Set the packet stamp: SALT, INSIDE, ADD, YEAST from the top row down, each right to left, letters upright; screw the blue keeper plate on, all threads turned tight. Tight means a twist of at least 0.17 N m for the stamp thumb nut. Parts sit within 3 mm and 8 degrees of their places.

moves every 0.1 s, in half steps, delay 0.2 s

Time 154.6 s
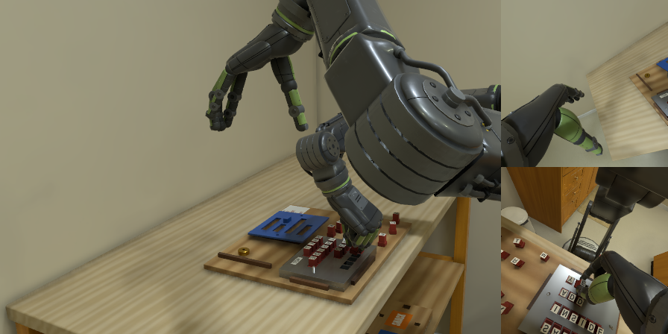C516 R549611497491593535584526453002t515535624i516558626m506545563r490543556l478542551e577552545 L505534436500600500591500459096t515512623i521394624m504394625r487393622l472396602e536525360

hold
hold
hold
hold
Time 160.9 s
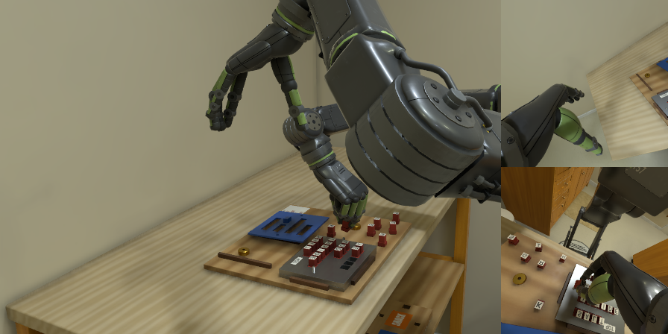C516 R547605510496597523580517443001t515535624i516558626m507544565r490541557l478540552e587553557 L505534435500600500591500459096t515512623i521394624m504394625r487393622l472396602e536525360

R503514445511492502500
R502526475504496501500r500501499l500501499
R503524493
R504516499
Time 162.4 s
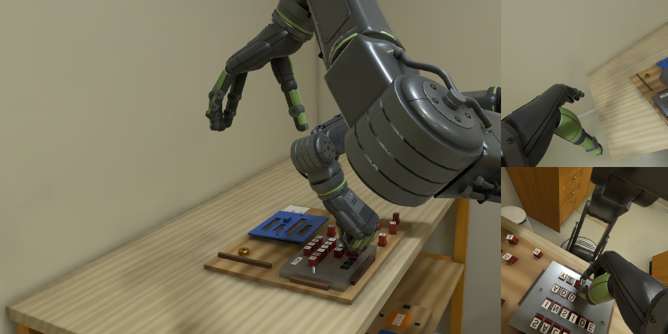C516 R547611493491593535585525453002t515535624i516558626m507545563r490542556l478542551e575554541 L505534435500600500591500459096t515512623i521394624m504394625r487393622l472396602e536525360

R504500497479502496500
R502500502470502493500
R500504510466500492500e519518525
R498508514466500492500
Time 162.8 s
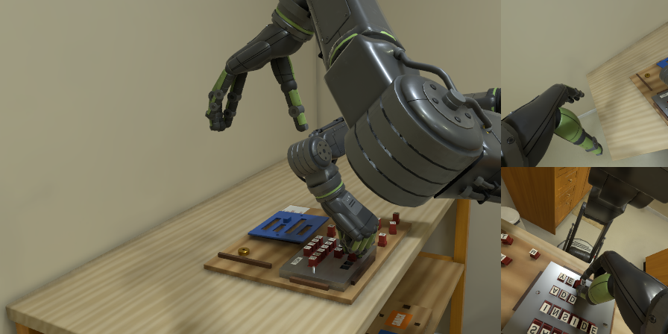C516 R547613493496597525584517448002t516535624i516558626m507545563r490542556l478542551e577558544 L505534435500600500591500459096t515512623i521394624m504394625r487393622l472396602e536525360

R499508516468500493500t500508497i501492497r500501500
R500504512479500496500t500503499i500497499
R503500504t500499500i500501500r500499500
Rt501496500i500503500r500499500
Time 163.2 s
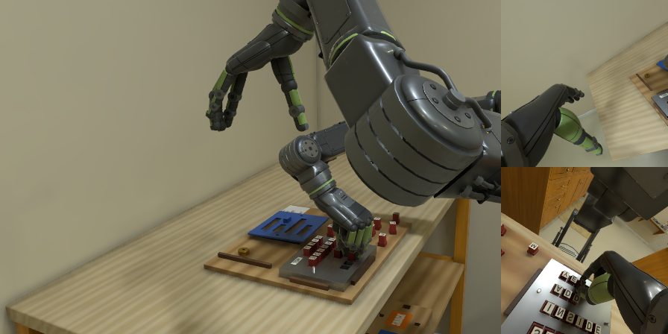C516 R547615495501600503584501446002t516534624i516558626m507545563r490542556l478542551e581561548 L505534436500600500591500459096t515512623i521394624m504394625r487393622l472396602e536525360

Rt501496500i500503500
hold
hold
Rt500498501
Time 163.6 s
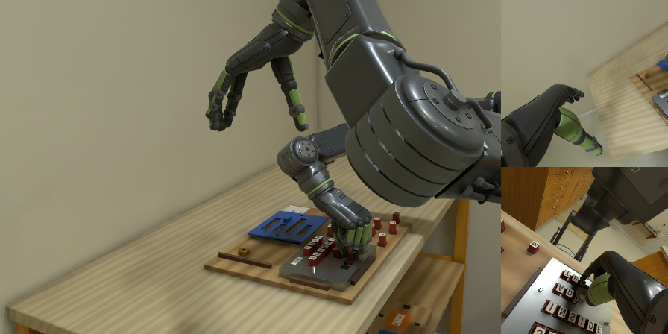C516 R547615495502600500584498446006t516531624i516561626m507545563r490542556l478542551e581562548 L505534435500600500591500459096t515512623i521394624m504394625r487393622l472396602e536525360

Rt500497501
hold
R502496502
R502488502t500497500
R505478503t500497500
R513468514
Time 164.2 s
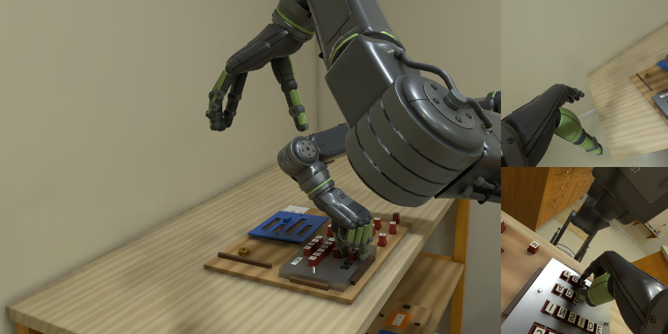C516 R547615495502600500584499447007t516531624i516561626m507545563r490542556l478542551e581562548 L505534435500600500591500459096t515512623i521394624m504394625r487393622l472396602e536525360

R524462532500498500500i499504500m500499503r500500503l500499501
R541472560500496500500t499500500m500497504r500499504l501498505
R557488585500494502500m500499507r500499508l500498504e560490565
R569498604498494502500m500500504l501498506e578488574
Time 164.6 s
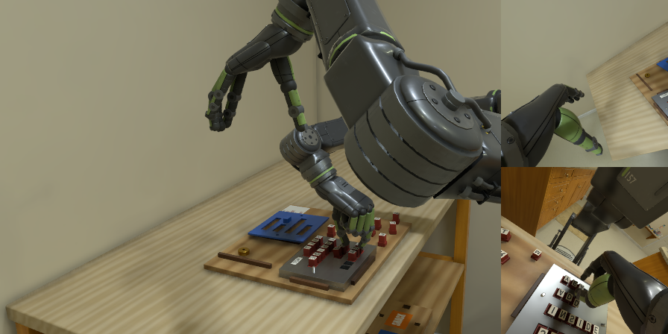C516 R550608500501600500585499447011t516528624i515563626m507544564r490542557l478542551e586559555 L504534435500600500591500459096t515512623i521394624m504394625r487393622l472396602e536525360

R572498611498494500500m500500503
R574498611500492500500m499500502r500500502l501499504e592478563
R574498611502492500500m499500502r500500502e590468553
R569500606500494500500m500500502e591482543
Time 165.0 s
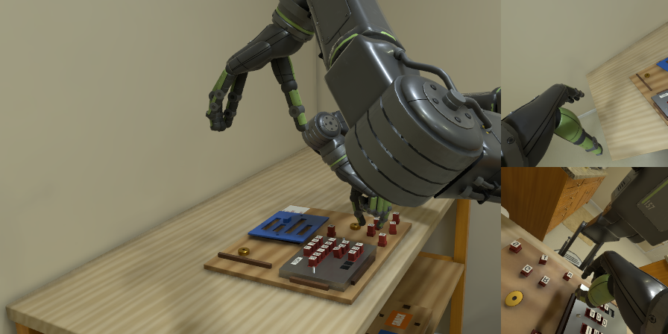C516 R563607519500600499587500451011t515528624i515566626m507543569r490541564l479539557e601557568 L505534436500600500591500459096t515512623i521394624m504394625r487393622l472396602e536525360

R563502597500494500500m500500502e587490534
R550508577500494500500m500500502
R535516551
R518518523m500501502
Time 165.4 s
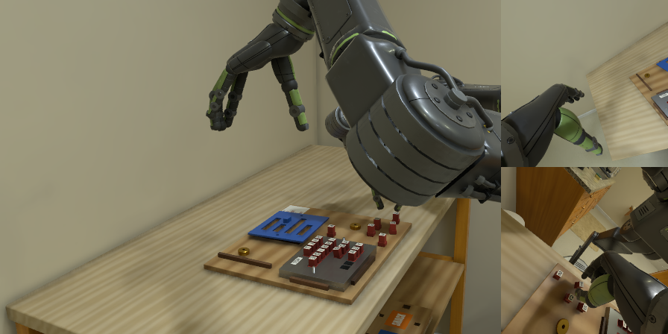C516 R580608544499600499590501456011t515528624i515566626m507542572r490541566l479539559e625552579 L505534436500600500591500459096t515512623i521394624m504394625r487393622l472396602e536525360

R505514507
R500508500
hold
hold
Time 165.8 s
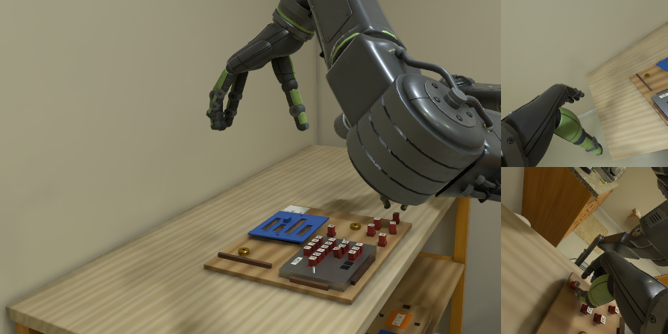C516 R583611549499600499590500457012t515528624i515566626m506543574r490541566l479539559e627554579 L505534436500600500591500459096t515512623i521394624m504394625r487393622l472396602e536525360

hold
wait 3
R506508499t500501500
R508518501
R506522501
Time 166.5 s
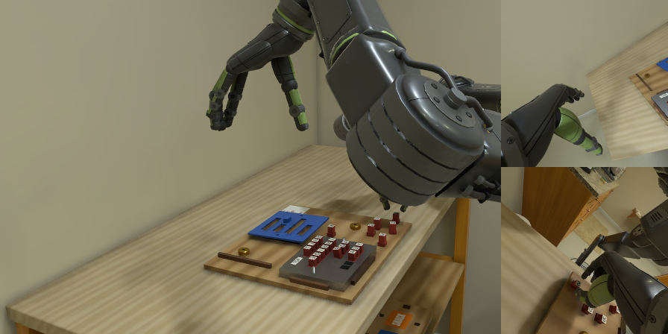C516 R583612549499600499590500457012t515528624i515566626m507543574r490541566l479539559e627554579 L505534436500600500591500459096t515512623i521394624m504394625r487393622l472396602e536525360

R504520499t500505500i501494500
hold
R502502498t500505500i501493500
Rt500504500i500495500
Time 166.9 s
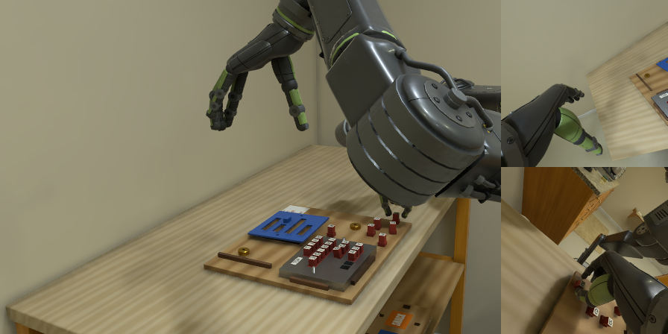C516 R584616549500600499590500456010t515529624i515565626m507543574r490541566l479539559e628555579 L505534436500600500591500459096t515512623i521394624m504394625r487393622l472396602e536525360

R502498500t500504500
Rt500503499i500495498
Rt501507497i502491496m500500498r500500498l500501498
Rt501510497i502489496m500500497r500500497l501500497
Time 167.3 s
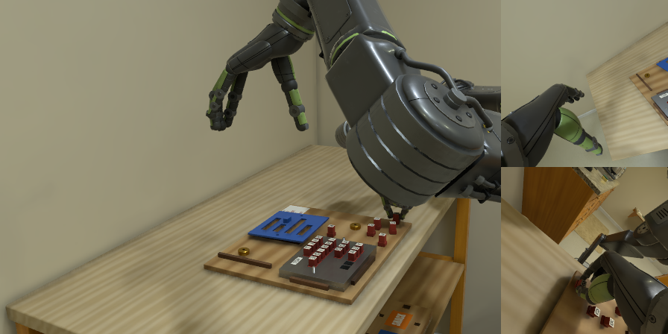C516 R584617549500600499590500457002t515534625i516559626m506543574r490541566l479539559e628556579 L505534436500600500591500459096t515512623i521394624m504394625r487393622l472396602e536525360

R502496500t501511497
R502490500t501511497m500500497r499500497l501500497
R500478498m500500497r499500497
R497458492502498502500m500500497l500500498
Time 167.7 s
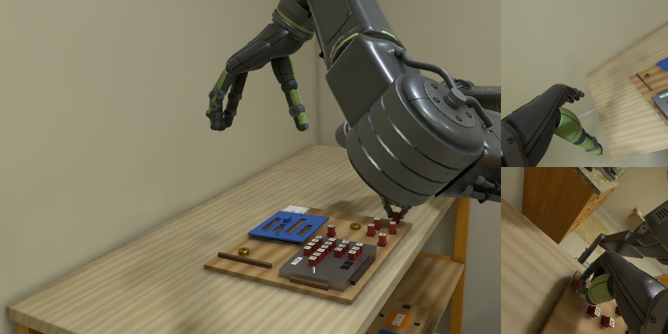C516 R584617550500600499590500457001t515534624i516557625m507544572r491541563l479539557e628556579 L505534436500600500591500459096t515512623i521394624m504394625r487393622l472396602e536525360

R493444483504500501500m500500497r500500497l500500498
R476452457507502503500
R457470428511502504500m500500497r500501497l500501498e432486481
R443484402515504504500e405490468
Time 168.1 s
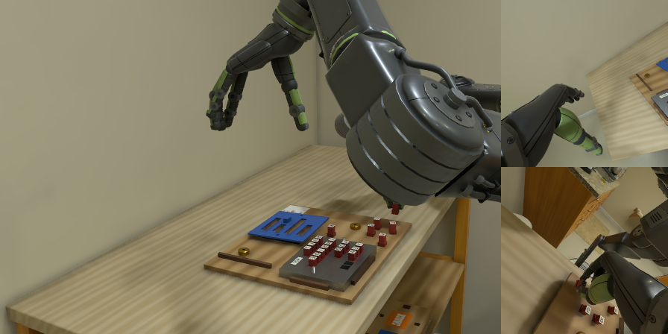C516 R583608548499600501590501457001t515534624i516558625m507544568r490540560l479539554e627553579 L505534436500600500591500459096t515512623i521394624m504394625r487393622l472396602e536525360

R434494388519506505500m500500497r500501498l500501498e388494452
R429498382519506507500e384500437
R431498380517506507500e383498421
R431498380517504507500m500501498r500501499l500501499e386492406
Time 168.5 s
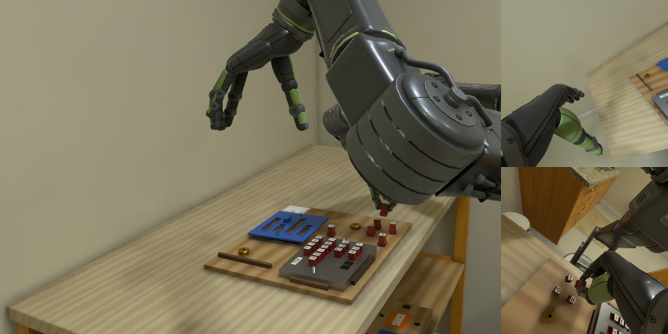C516 R570605529496599512589509455001t515534624i516558625m507544565r490541558l479540552e608551572 L505534436500600500591500459096t515512623i521394624m504394625r487393622l472396602e536525360

R431502384519504507500e397492396
R435500392517504507500e415492395
R445504406513504506500e432494400
R465516439509504505500e459508430
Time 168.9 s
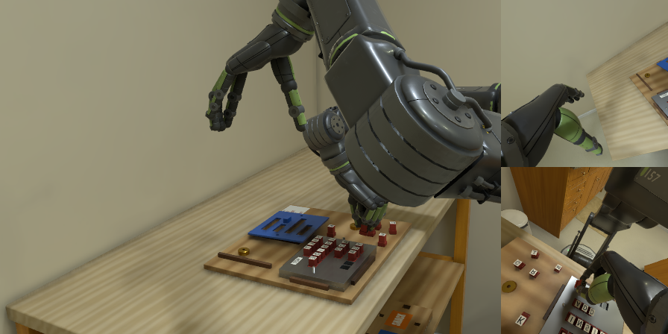C516 R554605504493596527587519454002t515534624i516558625m507545563r490542557l478541551e583550553 L505534435500600500591500459096t515512623i521394624m504394625r487393622l472396602e536525360

R482528469505502503500e481520461
R492526491e493514483
R500522502e497508494
R502510502e497504496
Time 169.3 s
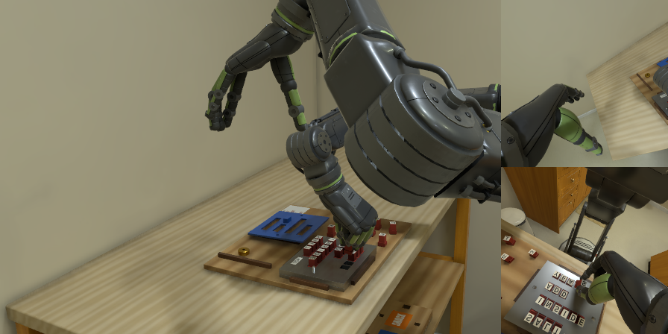C516 R545608489491593535585525453002t515534624i516558625m507545563r490542556l478541551e573551536 L504534435500600500591500459096t515512623i521394624m504394625r487393622l472396602e536524360

Re500506498
hold
hold
hold
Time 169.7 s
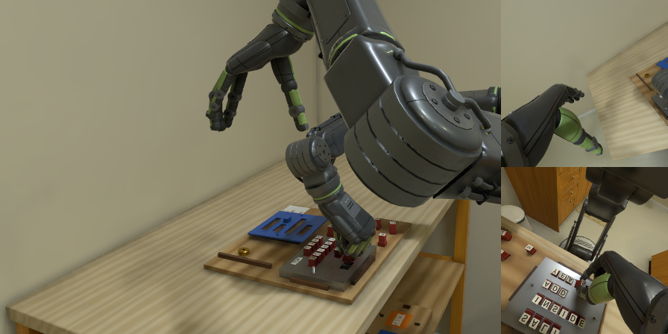C516 R544611489491593535585526454002t515534624i516558625m507545563r490542556l478541551e572552536 L505534435500600500591500459096t515512623i521394624m504394625r487393622l472396602e536525360

hold
hold
hold
R507496503502506502500
R509498507503510504500
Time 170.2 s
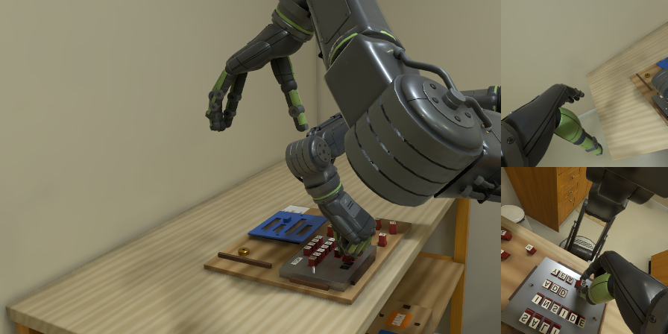C516 R544611489491593535585526454002t515534624i516558625m507545563r490542556l478541551e572552536 L505534435500600500591500459096t515512623i521394624m504394625r487393622l472396602e536525360

R505504507501506504500
R503508506498502502500
R504506499489500498500
R503502495479500496500
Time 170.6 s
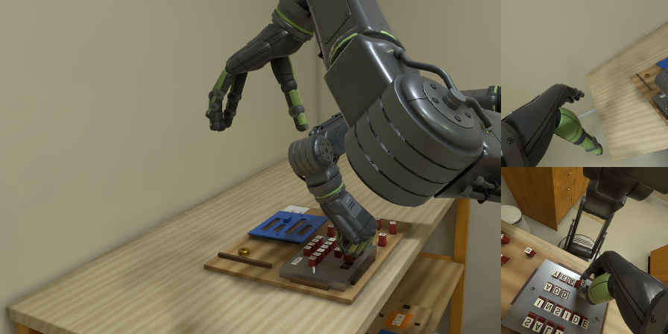C516 R545612490490593536582528450002t515534624i516558625m507545563r490542556l478541551e573553538 L505534435500600500591500459096t515512623i521394624m504394625r487393622l472396602e536525360

R500500502470500493500
R500502512468500491500
R501508516466500492500
R499510516468500491500t501508497i501493497r500501499
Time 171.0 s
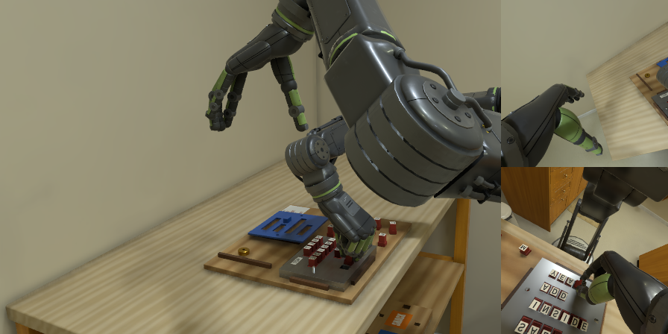C516 R545613489494597523583518447002t515534624i516557625m507545563r490542556l478541551e575556541 L505534435500600500591500459096t515512623i521394624m504394625r487393622l472396602e536525360

R500506512479500496500t500503499i500497499r500501500
Rt500499500i500501500r500499500
Rt500496500i500503500r500499500
Rt501495500i500504500
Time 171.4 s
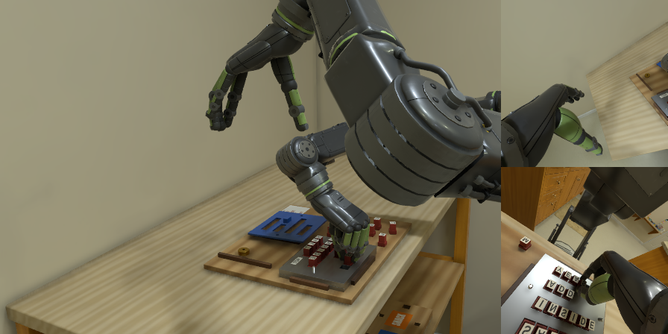C516 R545615491499600501583502445002t515534624i516558625m507545563r490543556l478541551e580562546 L505534436500600500591500459096t515512623i521394624m504394625r487393622l472396602e536525360

hold
Rt500499500i499503500m500499503r500499502l500499502
Rm500499504r500499506l501498505
R502496500m500497506l500499504
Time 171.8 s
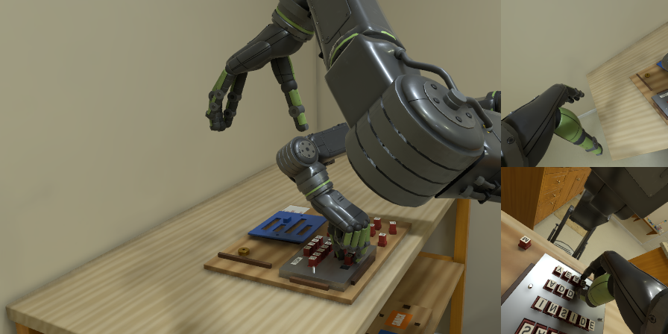C516 R545615491499600501583502445009t516530624i516562625m507545563r490542556l478541551e580562546 L505534435500600500591500459096t515512623i521394624m504394625r487393622l472396602e536525360

R502488500m500500507l501499506
R505478503m499501505r500500502e498486502
R515468516500496500500m499501503r500500502l501499504e504478513
R526462534500490500500t500498500i500501500m500500502l500500502e515480526
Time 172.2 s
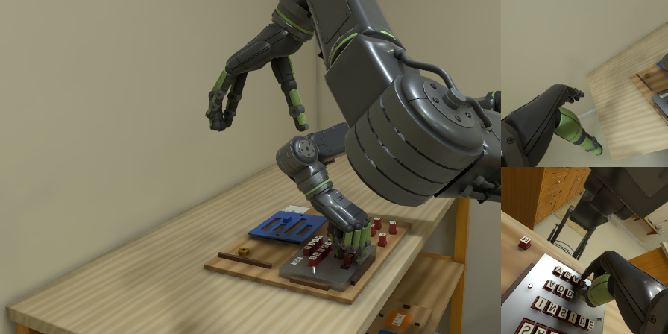C516 R544614491499600501583502445008t515530624i515564625m507542569r490541562l478540555e580561546 L505534435500600500591500459096t515512623i521394624m504394625r487393622l472396602e536525360

R547474563500482500500m500500502r500500502e534488547
R566490588498474500500i500501500m500500502r500500502e554492564
R577498604498470498500m500500502e567482572
R582498610500468498500e573466569
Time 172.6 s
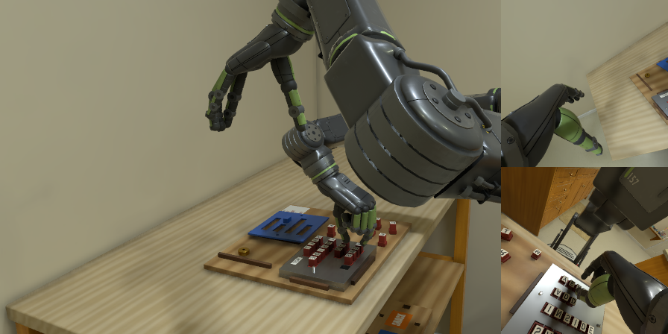C516 R552607501498600501589502454010t515529624i515565625m506543573r490541564l479539559e588557557 L504534435500600500591500459096t515512623i521394624m504394625r487393622l472396602e536525360

R582498608500468498500e578454564
R577500602500470500500e576456552
R561508581500476498500e561470538
R540514554502484498500e542486521
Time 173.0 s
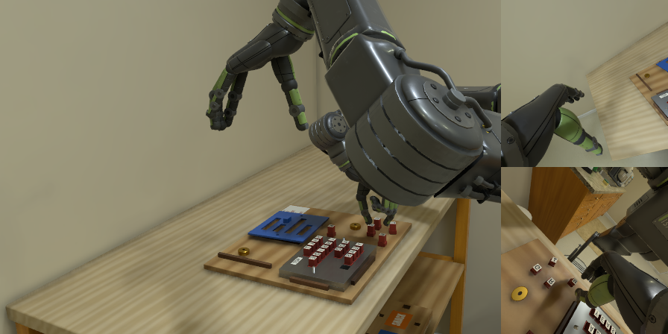C516 R569608524498600499597501476011t515528624i515565625m506543574r490541565l479539559e605549571 L505534436500600500591500459096t515512623i521394624m504394625r487393622l472396602e536525360

R521520529502492498500e518502509
R508516511
hold
hold
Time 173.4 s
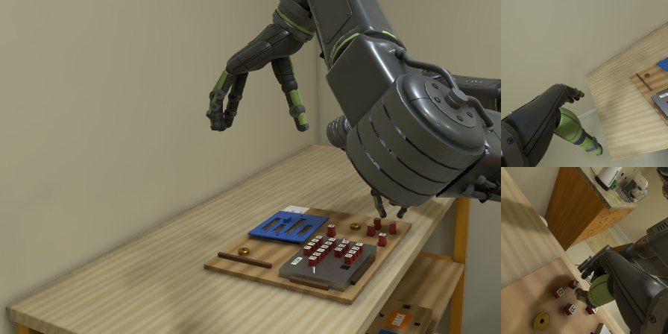C516 R577610534499600499599501485011t515528624i515565625m507543574r490541565l479539559e611547574 L505534436500600500591500459096t515512623i521394624m504394625r487393622l472396602e536525360

hold
hold
hold
R502500500
hold
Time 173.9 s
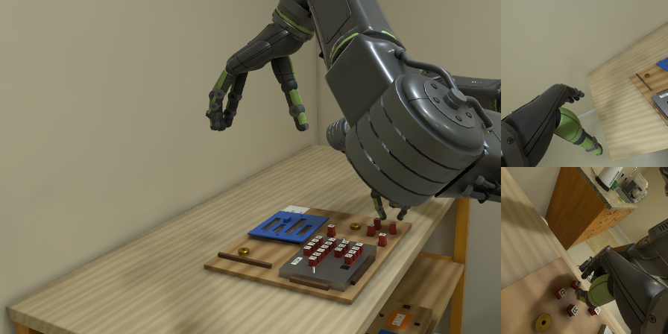C516 R577611534500600500599500486011t515528624i515565625m507543574r490541565l479539559e611548574 L505534436500600500591500459096t515512623i521394624m504394625r487393622l472396602e536525360

hold
hold
R506508501
R509518503
R507522503
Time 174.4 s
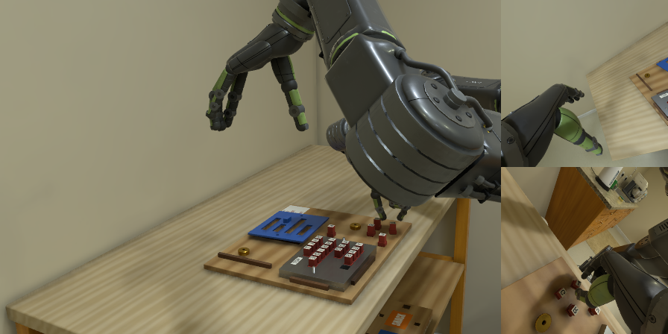C516 R577612534500600500599500486011t515528624i515565625m507543574r490541565l479539559e611548574 L505534436500600500591500459096t515512623i521394624m504394625r487393622l472396602e536525360

R502520502500500502500t500504500i500495500
R502510500
Rt500504500i501494500
R502498500t500504500i501494500
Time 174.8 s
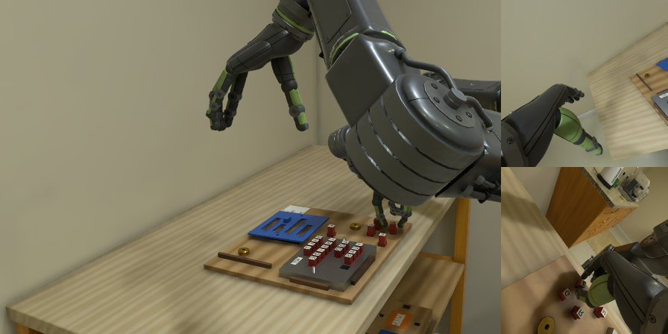C516 R578617535499600500599501485008t515530624i515563626m507543574r490541565l479539559e611550574 L505534436500600500591500459096t515512623i521394624m504394625r487393622l472396602e536525360

hold
Rt500501500i500499500
Rt500503499i500496498
Rt500508498i501491497m500500497r500500498l500500498
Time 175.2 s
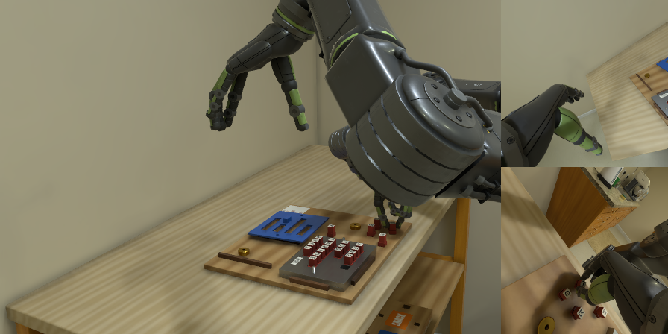C516 R578617535499600500599501485003t515533624i516558626m506543574r490541565l479539559e611550574 L505534436500600500591500459096t515512623i521394624m504394625r487393622l472396602e536525360

R502498500t501511497i502488496r500500497l501500497
R502490500m500500497
R502480500t501512496i502489496m500500497r500500497l501501497
R502460498500502500500m500500497r499500497
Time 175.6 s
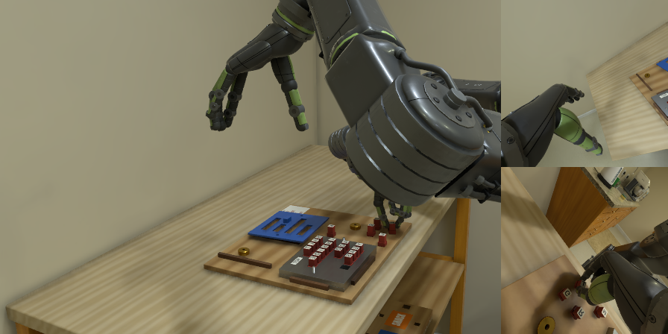C516 R578616535499600500599501486002t515533624i516557625m507543572r490541563l479539557e611550574 L505534436500600500591500459096t515512623i521394624m504394625r487393622l472396602e536525360

R499446494500510500500m500500497l500500498
R492452487498526502500m500500497r500500497l500500498
R486466480497544505500e511484504
R481482471497562507500m500500497r500501497l500501498e517490507
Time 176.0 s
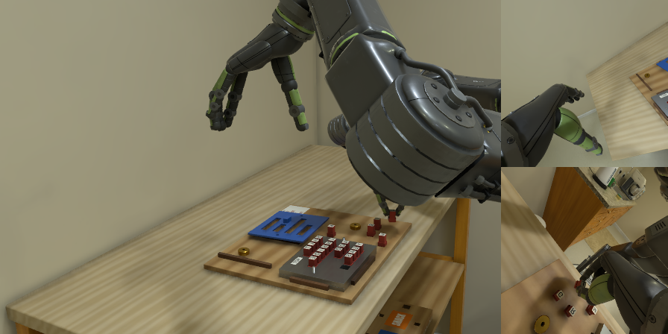C516 R577608534499600500598501480001t515534624i516557625m507543568r490541560l479540555e612547575 L505534436500600500591500459096t515512623i521394624m504394625r487393622l472396602e536525360

R476494466497574507500e524500510
R475500464499578508500t502511497m500500497l500501498e528504511
R475498462499578508500e526500510
R475498460502580510500m500501498r500501499l500501499e528500509
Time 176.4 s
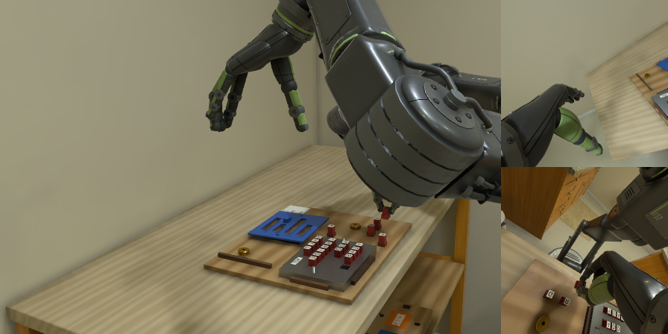C516 R572605527494600500577505436001t515534624i516557625m507544565r490541557l478541553e615545576 L505534436500600500591500459096t515512623i521394624m504394625r487393622l472396602e536525360

R475500460502578510500e526498508
R475500460504578510500e521494506
R473498462503578508500e515486504
R475498464503574508500e506484501
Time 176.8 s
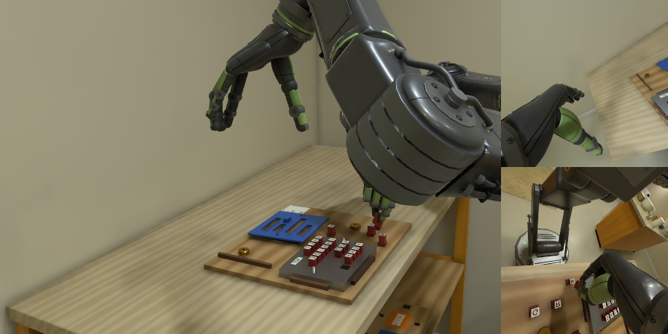C516 R566605519489599507526510404002t515534624i516557625m507545563r490542556l478542551e621545578 L505534436500600500591500459096t515512623i521394624m504394625r487393622l472396602e536525360

R478498465505566507500
R478498467507560505500
R481500471505558503500
R481498471505558503500
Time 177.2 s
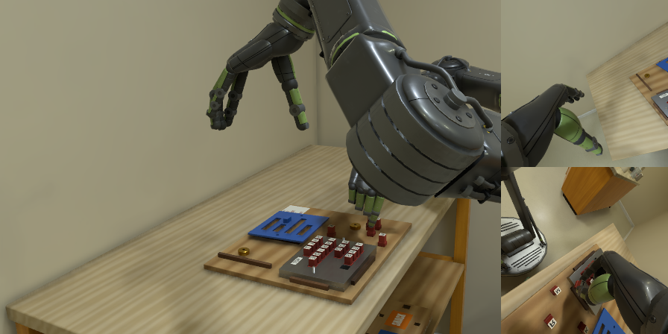C516 R560605512491598516473514405002t515534624i516557625m507545563r490542556l478542551e622541578 L505534436500600500591500459096t515512623i521394624m504394625r487393622l472396602e536525360

R481498471507558503500
R481498471506558501500
R478498469506562501500
R474498466506570501500
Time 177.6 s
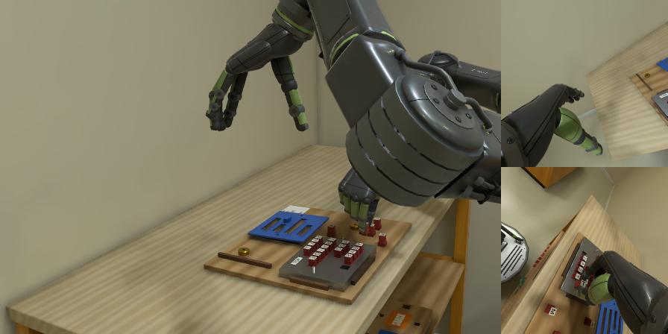C516 R555605505500597524431517429002t515534624i516557625m507545563r490542556l478542551e610537573 L505534436500600500591500459096t515512623i521394624m504394625r487393622l472396602e536525360

R471498462506576499500
R469498463508578497500
R469500463508580497500e410492416
R471498462508580497500e420494412
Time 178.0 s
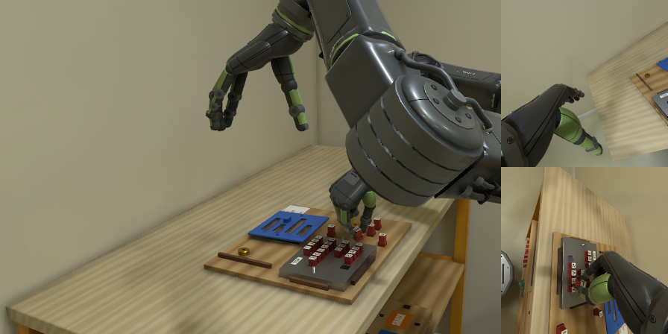C516 R549605498513596525407520470002t515534624i516557625m507545563r490542556l478542551e597537565 L505534436500600500591500459096t515512623i521394624m504394625r487393622l472396602e536525360

R472498464505578495500e432502414
R476500470503572493500e449506426
R479502475503560495500
R487516484504540497500
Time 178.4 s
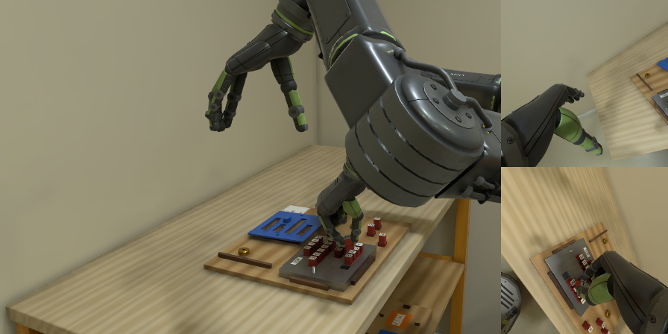C516 R543605490530594517407524528002t515534624i516557625m507545563r490542556l478542551e579536547 L504534435500600500591500459096t515512623i521394624m504394625r487393622l472396602e536525360

R495526493502520500500
R500526500500508500500
R502518502
R502508502
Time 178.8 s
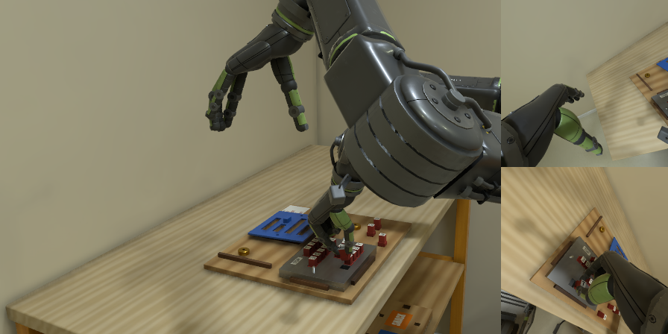C516 R540609486535593510418525552002t515534624i516557625m507545563r490542556l478542551e573539537 L505534435500600500591500459096t515512623i521394624m504394625r487393622l472396602e536525360

R504502499500500500500
hold
hold
hold
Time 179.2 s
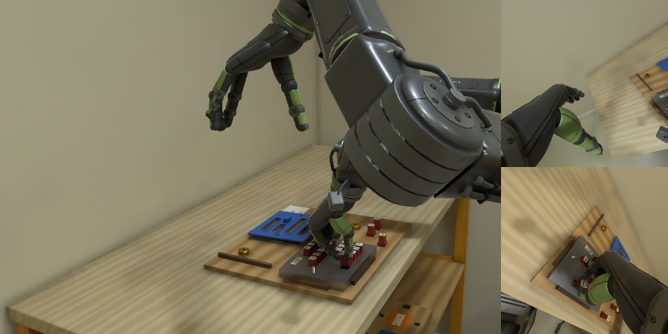C516 R540611486536593510419526552002t515534624i516557625m507545563r490542556l478542551e573541537 L505534435500600500591500459096t515512623i521394624m504394625r487393622l472396602e536525360

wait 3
R502504502500506502500
R503510504503510504500
R500508502500508510500
R496500499496504521500
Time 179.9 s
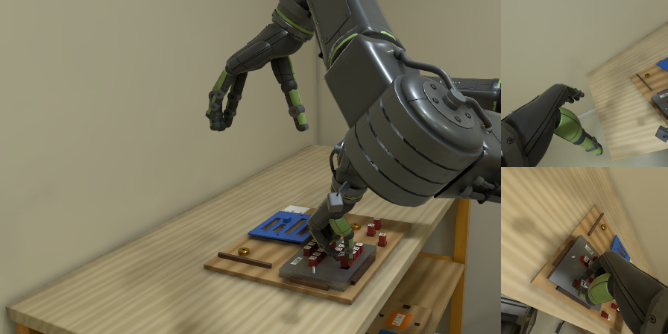C516 R540612487535593509420525555002t515534624i516557625m507545563r490542556l478542551e573541537 L505534435500600500591500459096t515512623i521394624m504394625r487393622l472396602e536525360

R502500502493500530500
R511502506492500534500
R517506507490500534500
R517510507491500532500t502509498i501492498r500501499e512504520
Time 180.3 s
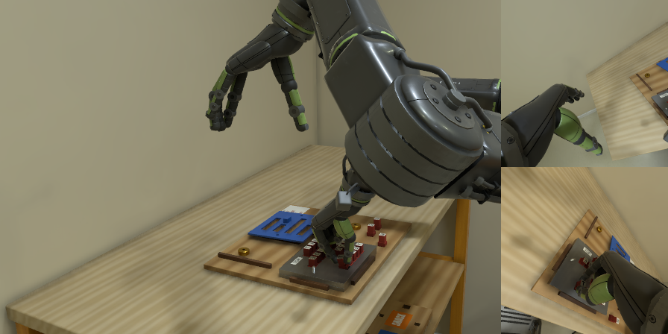C516 R540613486519598505418513556002t515533624i516556625m507545563r490542556l478542551e574542539 L505534435500600500591500459096t515512623i521394624m504394625r487393622l472396602e536525360

R511506504495500519500t500503499i500497499r500501500e505502507
Rt499499500i500501500r500499500
Rt500497500i500503500r500499500
R502498502500500500500t500496500i500504500
